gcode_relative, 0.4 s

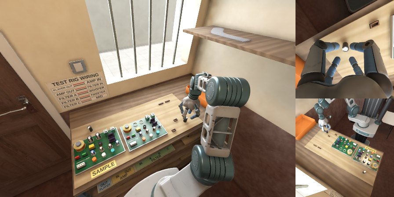R 383 -375 85, 0 0 -100, 94 35 0, 48, tips 0 -34 158, 34 0 158, 0 33 158, -34 0 158. Base. Camera 15 124 714, 67 -35 -65, -46 -89 0

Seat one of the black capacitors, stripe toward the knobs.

G91 G1 X1.2 Y2.4 Z-12.1 A0.0 B0.0 C0.0 S37.6
M100 (thumb) 0.0 6.1 0.0
M100 (index) -5.3 0.0 0.0
M100 (middle) 0.0 -4.6 0.1
M100 (ring) 6.1 0.0 0.0
